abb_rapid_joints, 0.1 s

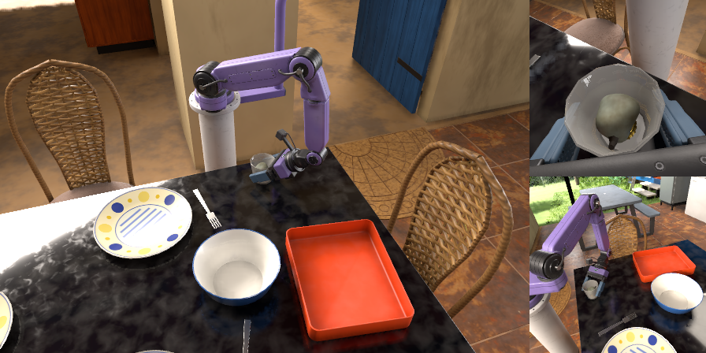R joints 13 -60 64 110 3 60 0, 224 85 32, -58 -58 -57, -70 71 0, 77. Camera 1215 -226 918, -71 23 -66, 31 95 0
MoveAbsJ [12.9,-60.5,64.5,110.3,2.6,60.2,0.3], vmax, fine, tool0;
g_MoveTo 77.1;

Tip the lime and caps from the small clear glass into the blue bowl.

MoveAbsJ [13.0,-60.5,63.3,111.0,2.5,60.7,0.3], vmax, fine, tool0;
g_MoveTo 67.1;
